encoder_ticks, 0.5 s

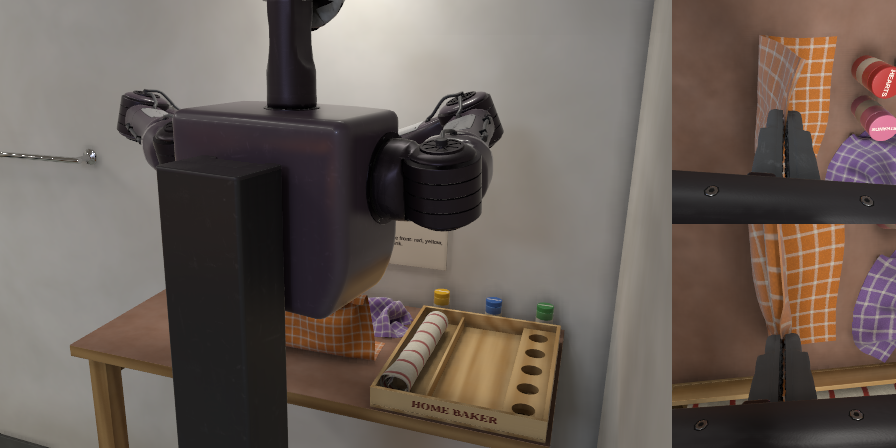R joints 100 -10 -110 87 -68 8 87, 396 119 144, 6 1 -100, 98 18 6, 2. L joints 106 64 -116 128 -76 -5 72, 374 253 161, 5 2 -100, 98 17 6, 2. Torso joints 831. Base. Camera -709 -536 672, 82 50 -28, 52 -85 0
3187,1935,793,3037,1269,2133,3035,2,3249,2774,730,3504,1184,1988,2868,2,831,0,0,2048

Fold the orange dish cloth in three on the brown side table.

3161,1916,759,2976,1296,2118,2998,3,3212,2758,720,3447,1229,1953,2829,3,831,0,0,2048
